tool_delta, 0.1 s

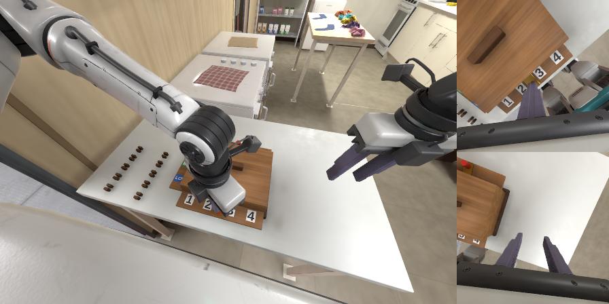R 271 313 187, 0 100 10, 100 0 -5, 51. L -28 406 146, 0 100 0, 64 0 -77, 0. Base. Head 15 51. Camera 501, 0 78 63, 100 0 0

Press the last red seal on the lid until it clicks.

R500500500500500500501 L500500503500500500501 B500500500 E500500
